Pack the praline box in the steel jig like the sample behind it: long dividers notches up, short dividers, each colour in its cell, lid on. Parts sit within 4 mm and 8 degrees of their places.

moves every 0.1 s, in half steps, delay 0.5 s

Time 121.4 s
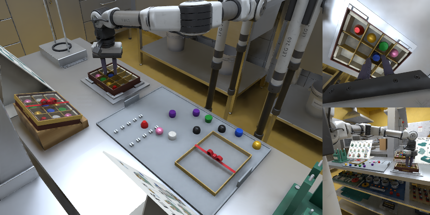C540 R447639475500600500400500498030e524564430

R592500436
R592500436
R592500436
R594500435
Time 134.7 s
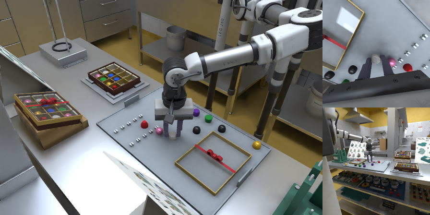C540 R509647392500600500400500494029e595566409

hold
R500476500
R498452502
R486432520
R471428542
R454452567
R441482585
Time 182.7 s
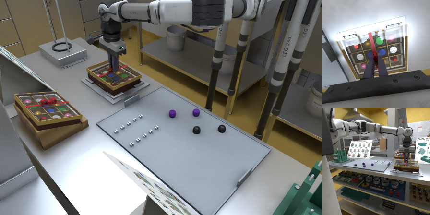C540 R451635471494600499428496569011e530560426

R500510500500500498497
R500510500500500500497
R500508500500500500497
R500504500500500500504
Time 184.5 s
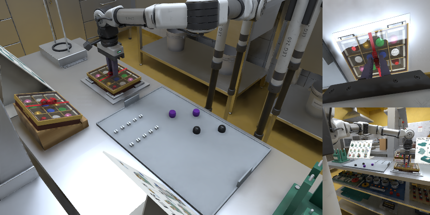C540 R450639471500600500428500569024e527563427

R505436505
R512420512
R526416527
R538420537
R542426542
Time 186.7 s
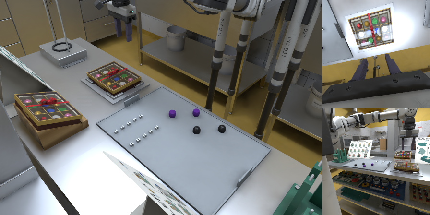C540 R463607484500600500428500569050e533548428

done
